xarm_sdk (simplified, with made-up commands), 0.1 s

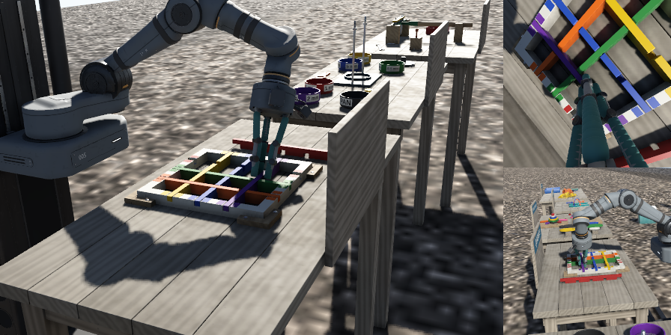R 570 90 26, 1 -46 -89, -100 -1 0, 20. Base. Camera 1056 -982 492, -40 84 -36, 91 42 -2
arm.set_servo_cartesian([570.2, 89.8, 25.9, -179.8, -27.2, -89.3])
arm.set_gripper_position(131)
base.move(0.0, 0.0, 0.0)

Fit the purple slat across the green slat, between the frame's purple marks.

arm.set_servo_cartesian([570.2, 89.8, 25.4, -179.8, -27.2, -89.3])
arm.set_gripper_position(199)
base.move(0.0, 0.1, 0.0)
